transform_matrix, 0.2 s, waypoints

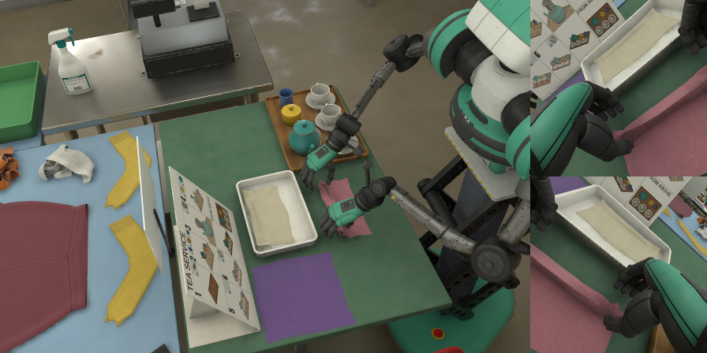R 427 -205 33, 1 9 -100, 99 14 2, 43, tips 15 18 124, 21 75 125, 4 75 126, -13 76 121, -28 78 109. L 425 -27 34, 3 -7 -100, -99 13 -4, 42, tips 15 -18 124, 21 -75 125, 4 -75 125, -13 -76 122, -28 -77 110. Base. Camera 759 861 1282, -10 -67 -73, -97 22 -7
right matrix: -0.144 0.990 0.011 0.427 0.986 0.142 0.085 -0.205 0.083 0.023 -0.996 0.033; gripper: 0.043; thumb: 0.015 0.018 0.124; index: 0.021 0.075 0.125; middle: 0.004 0.075 0.126; ring: -0.013 0.076 0.121; little: -0.028 0.078 0.109
left matrix: -0.132 -0.991 0.034 0.425 -0.989 0.129 -0.073 -0.027 0.068 -0.043 -0.997 0.034; gripper: 0.042; thumb: 0.015 -0.018 0.124; index: 0.021 -0.075 0.125; middle: 0.004 -0.075 0.125; ring: -0.013 -0.076 0.122; little: -0.028 -0.077 0.110
base: 0.000 0.000 0.000

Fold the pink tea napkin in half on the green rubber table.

right matrix: -0.144 0.989 0.011 0.427 0.986 0.143 0.085 -0.205 0.083 0.023 -0.996 0.046; gripper: 0.042; middle: 0.004 0.076 0.126; little: -0.027 0.078 0.109
left matrix: -0.132 -0.991 0.034 0.425 -0.989 0.129 -0.073 -0.027 0.068 -0.043 -0.997 0.047; index: 0.021 -0.076 0.126
base: 0.000 -0.001 0.000
